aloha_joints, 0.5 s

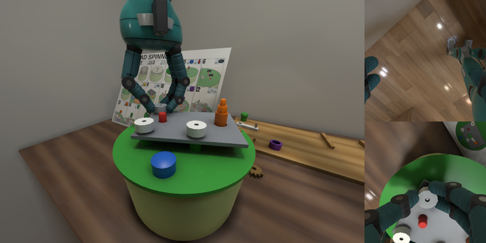R joints 96 45 -68 104 96 -93 162, 419 -55 153, -1 1 -100, 13 -99 -1, 13, tips 0 -15 145, 12 12 145, -12 18 146. L joints 90 128 -56 127 -56 101 -63, 234 419 302, 1 0 -100, -1 -100 0, 112, tips 0 65 146, 12 -64 147, -12 -64 147. Torso joints 478. Base. Head -18 24. Camera 196 -29 216, 87 -28 -41, -31 -95 0
[1.574, 2.227, -0.969, 2.210, -0.974, 1.761, -1.105, 0.89, 0.000, 0.065, 0.146, 0.012, -0.064, 0.147, -0.012, -0.064, 0.147, 1.668, 0.784, -1.194, 1.818, 1.668, -1.620, 2.836, 0.10, 0.000, -0.015, 0.145, 0.012, 0.012, 0.145, -0.012, 0.018, 0.146, 0.478, 0.000, 0.000, 0.000, -0.316, 0.421]

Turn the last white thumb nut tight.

[1.574, 2.227, -0.969, 2.210, -0.974, 1.761, -1.104, 0.89, 0.000, 0.066, 0.146, 0.012, -0.064, 0.147, -0.012, -0.065, 0.147, 1.665, 0.788, -1.195, 1.828, 1.667, -1.619, 2.843, 0.17, 0.000, -0.019, 0.145, 0.012, 0.017, 0.145, -0.012, 0.023, 0.146, 0.478, 0.000, 0.000, 0.000, -0.315, 0.421]
